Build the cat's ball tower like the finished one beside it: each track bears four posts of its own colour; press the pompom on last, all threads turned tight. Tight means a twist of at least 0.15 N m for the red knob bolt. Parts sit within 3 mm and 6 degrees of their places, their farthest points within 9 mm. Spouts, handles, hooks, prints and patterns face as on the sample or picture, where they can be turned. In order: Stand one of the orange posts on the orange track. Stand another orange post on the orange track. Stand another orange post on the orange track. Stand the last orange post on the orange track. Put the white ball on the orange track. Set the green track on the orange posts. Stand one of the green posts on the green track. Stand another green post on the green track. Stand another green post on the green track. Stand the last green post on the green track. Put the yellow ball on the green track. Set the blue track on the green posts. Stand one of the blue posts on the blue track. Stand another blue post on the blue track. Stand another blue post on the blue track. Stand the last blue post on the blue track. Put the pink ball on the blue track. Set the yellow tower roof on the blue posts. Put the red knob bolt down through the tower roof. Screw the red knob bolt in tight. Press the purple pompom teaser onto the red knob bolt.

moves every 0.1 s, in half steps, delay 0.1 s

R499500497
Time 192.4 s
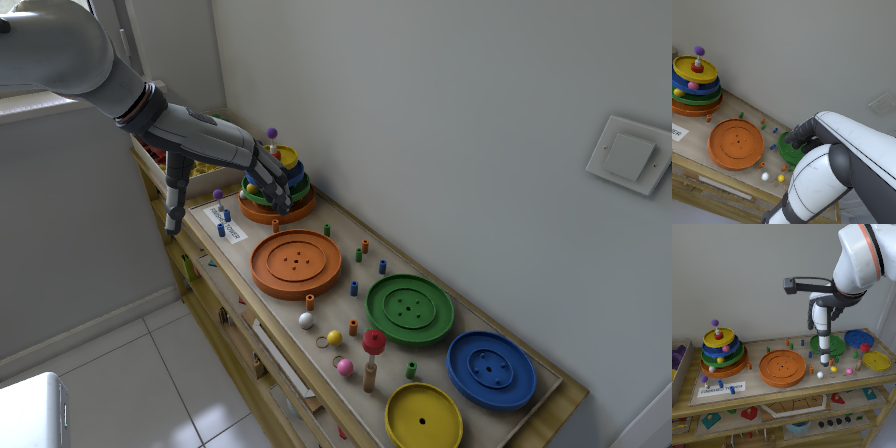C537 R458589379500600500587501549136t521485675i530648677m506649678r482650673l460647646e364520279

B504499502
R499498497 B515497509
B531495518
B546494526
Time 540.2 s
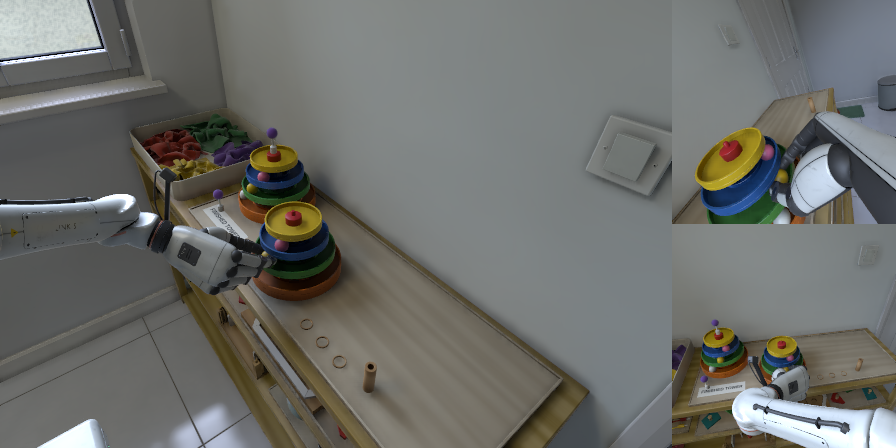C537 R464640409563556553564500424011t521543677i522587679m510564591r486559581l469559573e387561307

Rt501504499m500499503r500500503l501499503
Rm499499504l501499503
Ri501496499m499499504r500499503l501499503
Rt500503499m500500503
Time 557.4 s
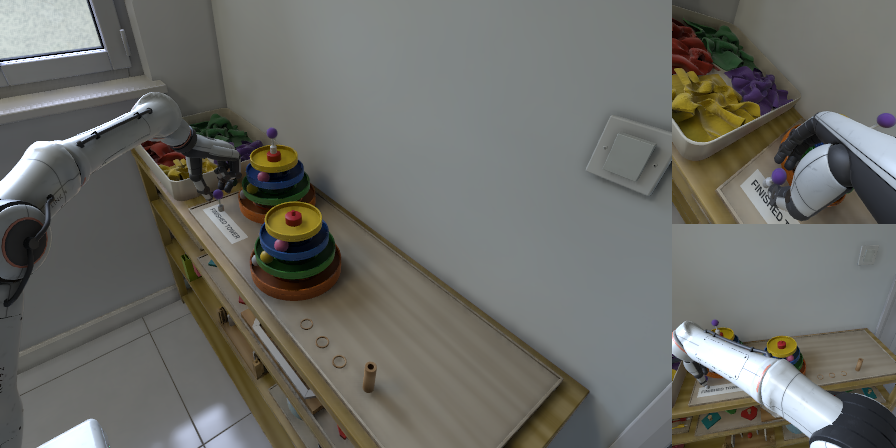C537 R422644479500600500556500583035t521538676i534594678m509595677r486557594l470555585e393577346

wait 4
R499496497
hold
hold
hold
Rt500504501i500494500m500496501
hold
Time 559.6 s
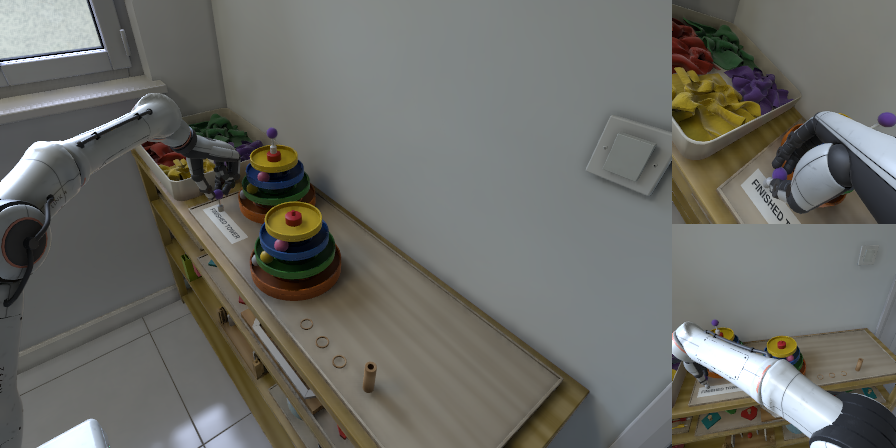C537 R422644479500600500556500583016t522547676i534582678m509586678r486557586l470557578e393577346

Rr499501496l500501497
R500484496
R500462496r499501497l500501497
R507436490
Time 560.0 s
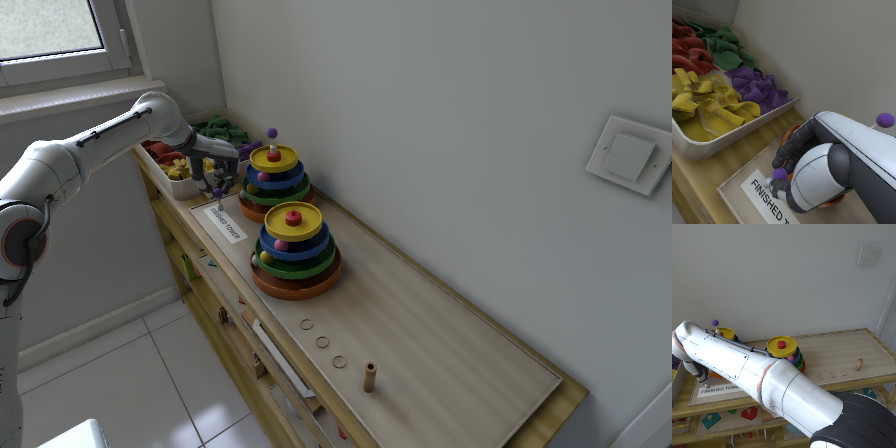C537 R422641479500600500556500583016t522547676i534582678m509586678r486558582l469558574e393576346

R518418480m500492496r500502498l500501498
R535416464
R552424446r500502499
R565440433
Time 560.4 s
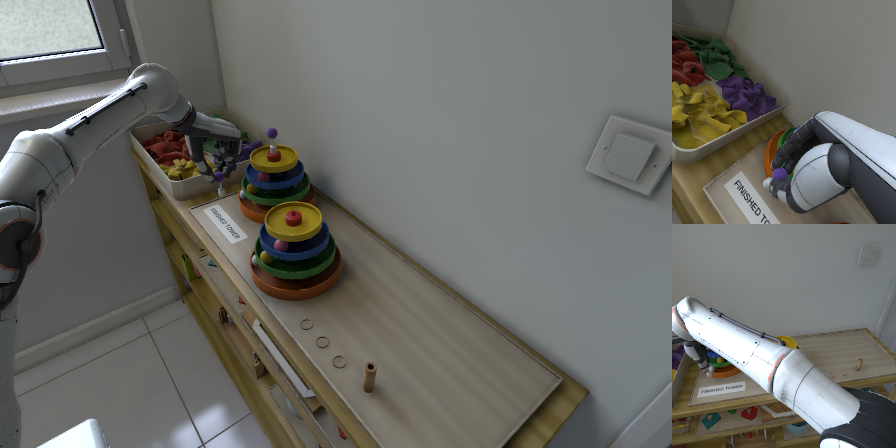C537 R428626474500600500556500583016t522547676i534582678m509586678r486560580l469559572e394575343

R569452430
R570456429
R571456427
R571456427
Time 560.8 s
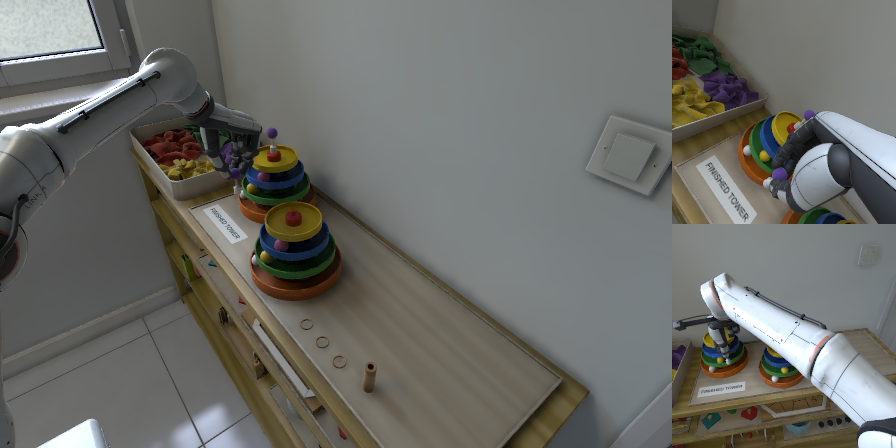C537 R445614457499600501556500583016t522547676i534582678m509586678r486561580l469559572e398568329

R570458429
R571456427
R571454427
R571456427
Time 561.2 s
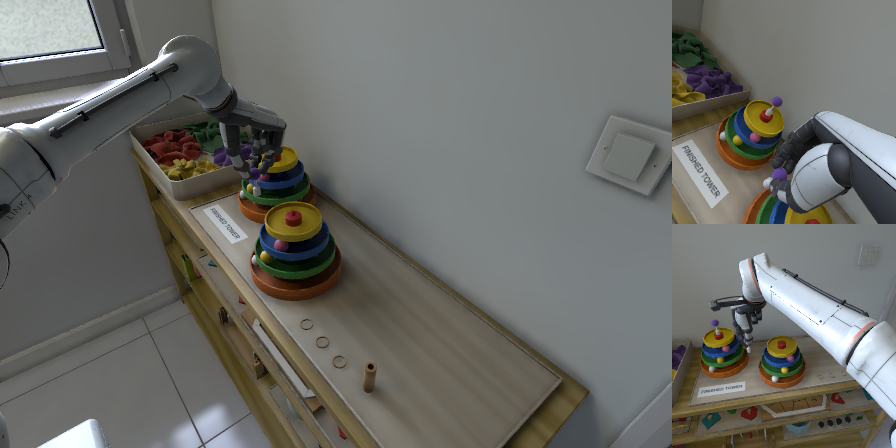C537 R458607444499600500555500583016t522547676i534582678m509586678r486561580l469559572e399566323

R571456427498500499500
R570460429
R567466429
R556486442
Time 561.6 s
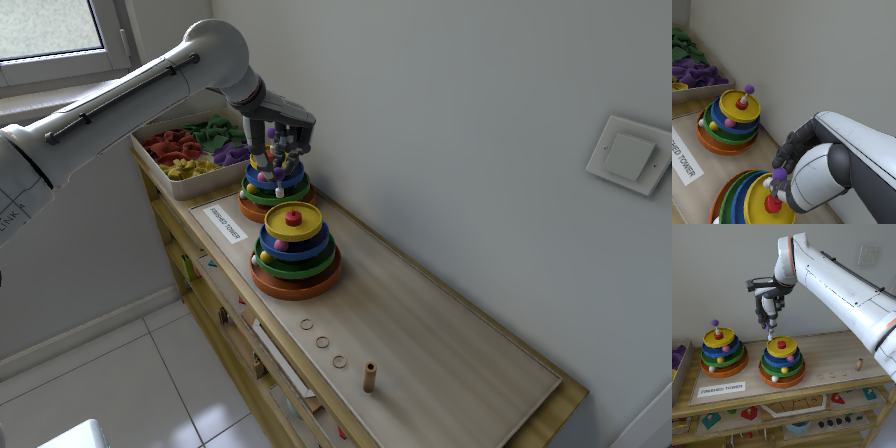C537 R475597427499600500555500583016t522547676i534582678m509586678r486561580l469559572e402564317

R537512461
R517524482
R504512493
hold
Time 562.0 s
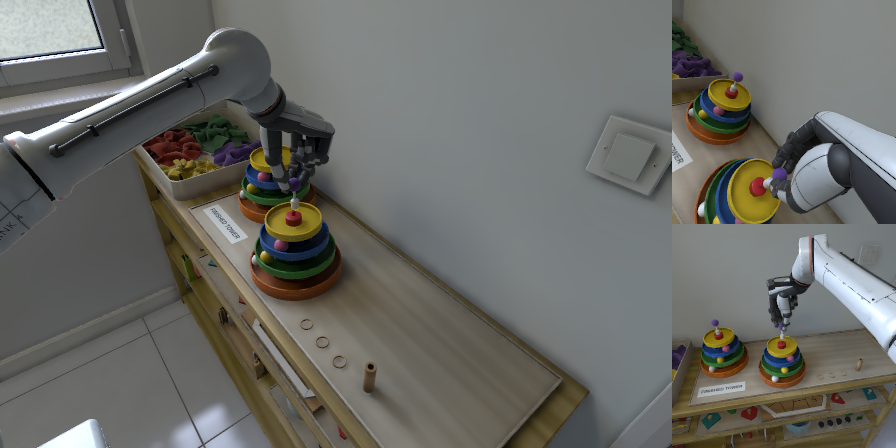C537 R481600422499600500555500583016t522547676i534582678m509586678r486561580l469559572e403564315

hold
hold
R495500502
R491502504
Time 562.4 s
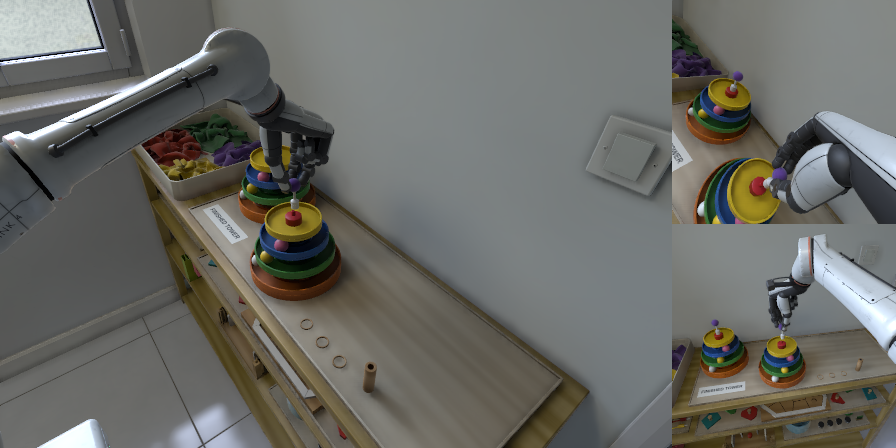C537 R480600422500600500555500583016t522547676i534582678m509586678r486561580l469559572e403564315

R493506501
R496508498
R499512497
R500514496
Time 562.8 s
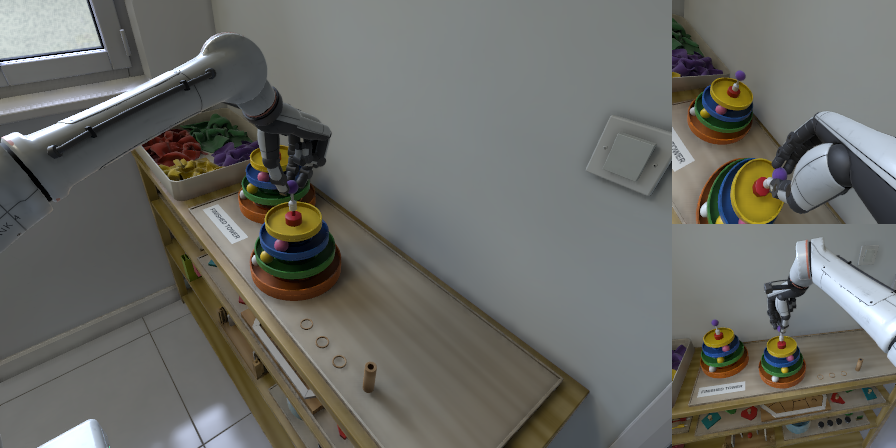C537 R479602422500600500555500583016t522547676i534582678m509586678r486561580l469559572e402564314

R498514495
R498512495
R498506495
hold
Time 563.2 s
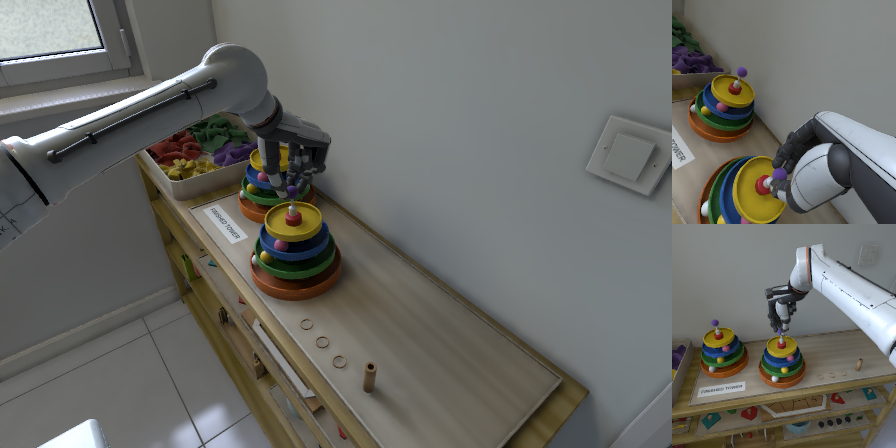C537 R479605422500600500555500583016t522547676i534582678m509586678r486561580l469559572e401563313

R499500497
hold
R499502497t502518494i498492497m499490496
R499506497t503528490i497487495m499485494l501500501
R499512497t503533487i497485494m499483492
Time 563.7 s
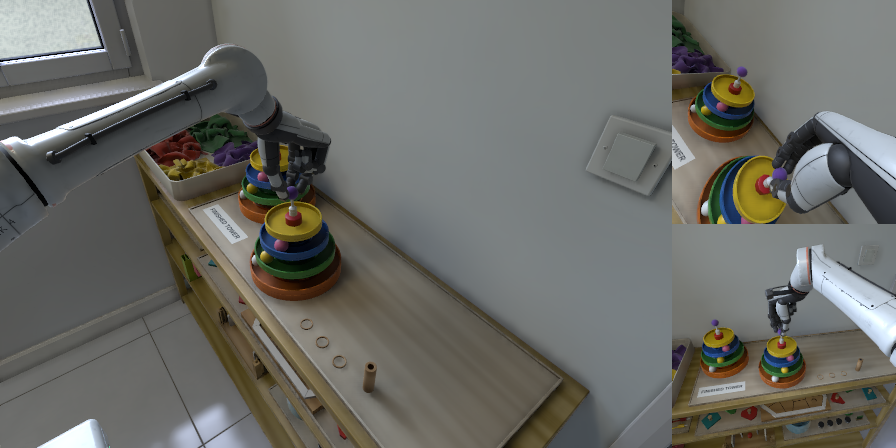C537 R479605422500600500555500583015t522548676i534582678m509586678r486561580l469559572e401563313

R499516497
R499522497
R499526497l500500499
R501530498
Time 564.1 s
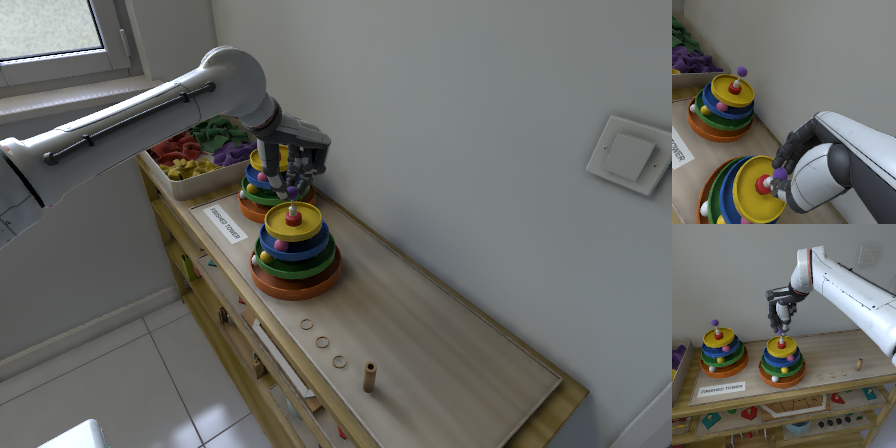C537 R479605422501600501555499583014t522548676i534582677m509586677r486561580l469559573e400563312

hold
R501532498
hold
hold
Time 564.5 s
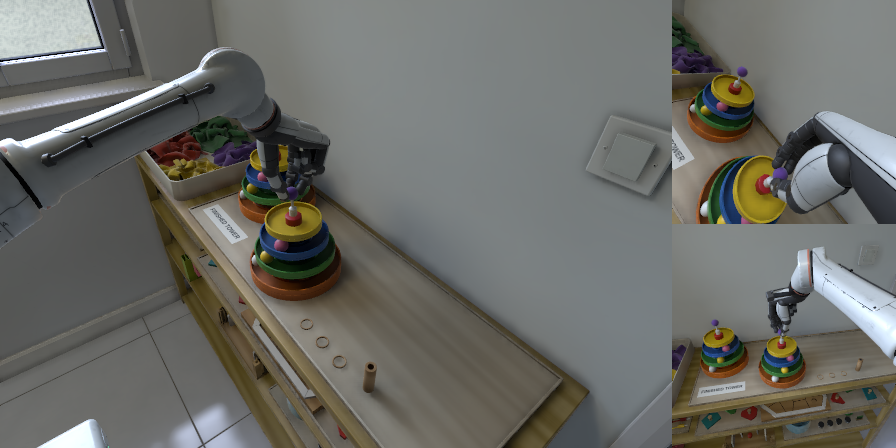C537 R479606422501600501555499583014t522549676i534582677m509586677r486561580l469559572e400563312

R500530500
hold
R500528500
R500520500
R500510500
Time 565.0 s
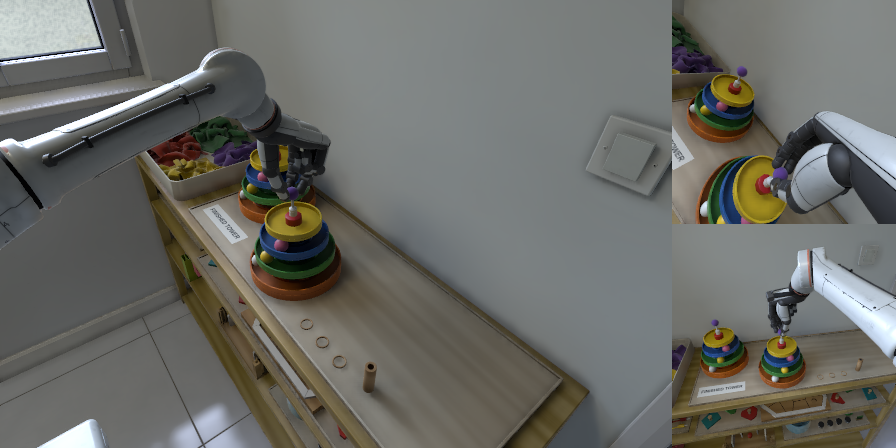C537 R479606422500600501555499583014t522549676i534582677m509586677r486561580l469559572e401563313

R499500497
R499494497
R499492497
hold
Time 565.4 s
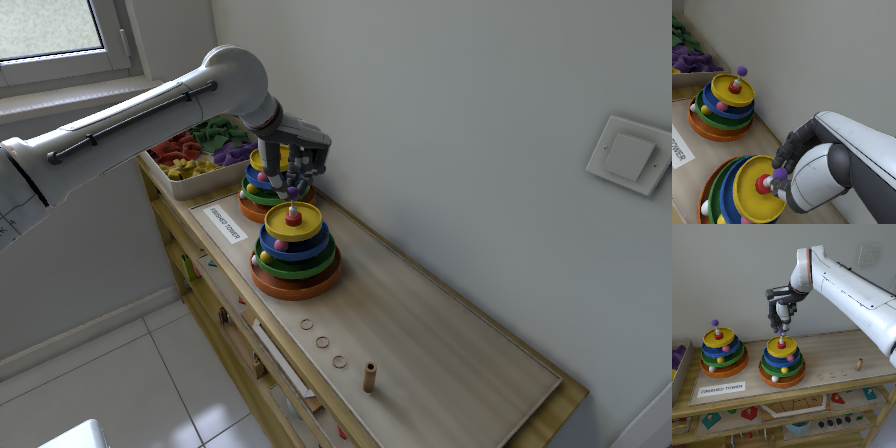C537 R479605422500600500555501583014t522549676i534582677m509586677r486561580l469559572e401563313

hold
R499496497t501517495i498492498m500491497
Rt500499500i500500501m500499500
R499498497i500501500m500501500
Rt500499499i500502499m500501499
Rt500499499i500502499m500502499
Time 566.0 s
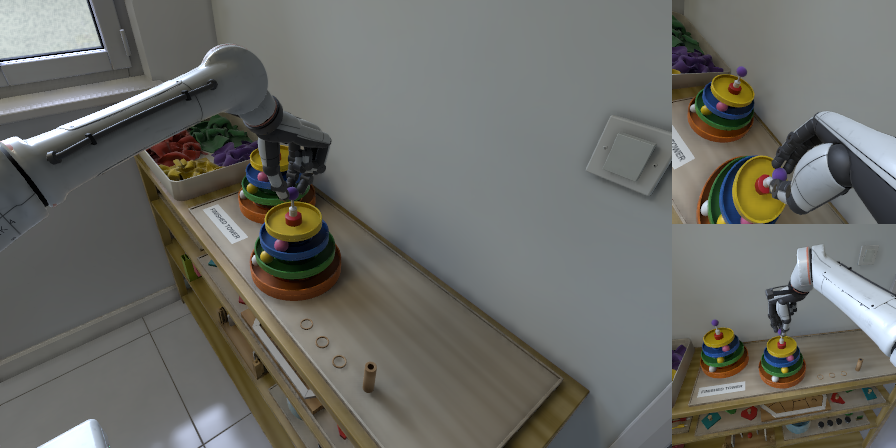C537 R479605422500600500555500583018t522546676i535583678m509588678r486561580l469559572e401563313

R499498497t500498500i500503500m500503500
R499484497t500492500i500510500m500509500r500499502l501498505
R499466497t500487501i499515501m500513501r500497509
R499448497m500508501r500499507l501498508
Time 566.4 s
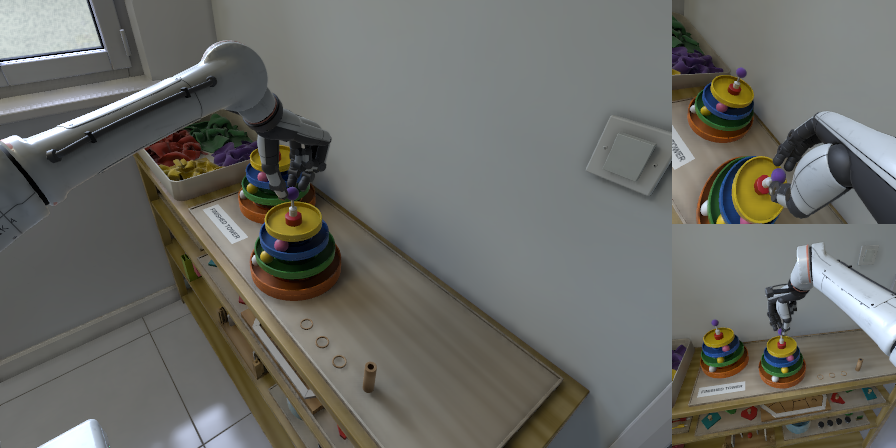C537 R479603422500600500555500583031t522541676i535591677m509595678r486560582l469558575e401563313

R499438497m500503500r500499503
R499438497r500500503l500500504
R499446497l500500502
R499466497r500500503l500500502
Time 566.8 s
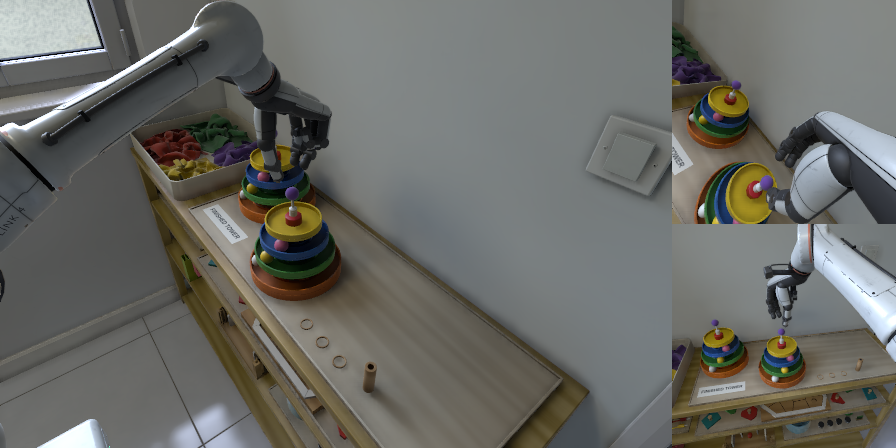C537 R479591422500600500555500583046t522533676i534600678m509600678r486558589l469556582e404564317

Rr500500503l501500502
Rr500500503
Rr500499502l501499501
Rr500499502
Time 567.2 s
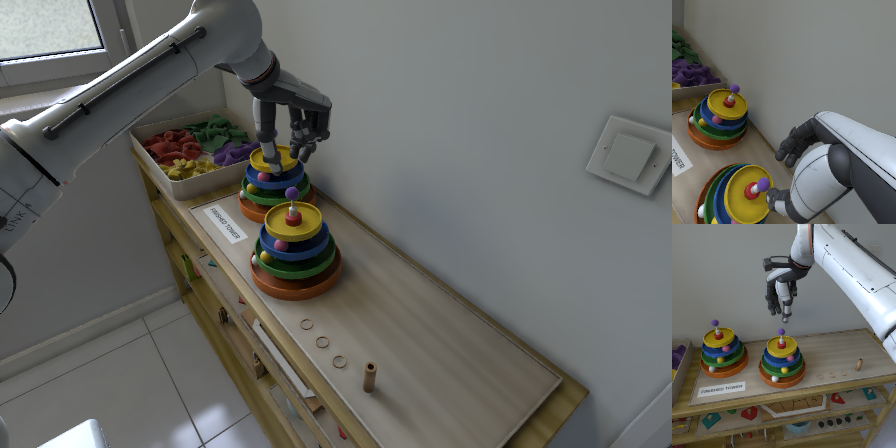C537 R479588422500600500555500583046t522532676i534600678m509600678r486558593l470556584e405565318

hold
hold
hold
hold
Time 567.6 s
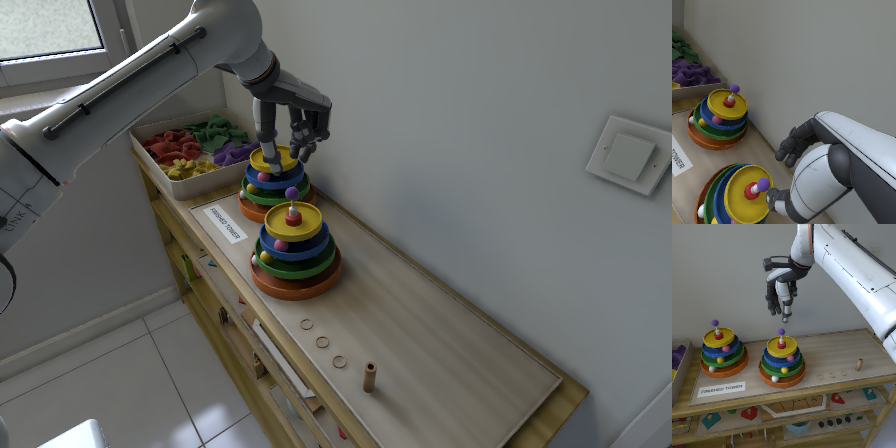C537 R479588422500600500555500583046t522532676i534600678m509600678r486557594l470555584e405565318

hold
hold
hold
hold
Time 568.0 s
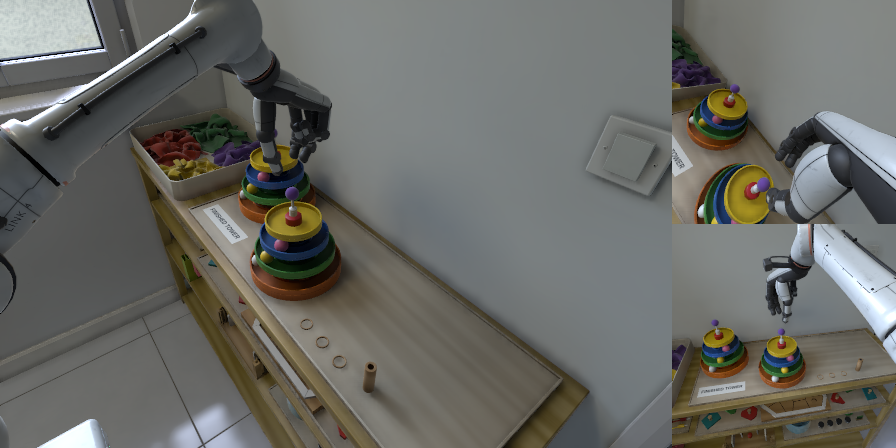C537 R479588422500600500555500583046t522532676i534600678m509600678r486557594l470555584e405565318

done
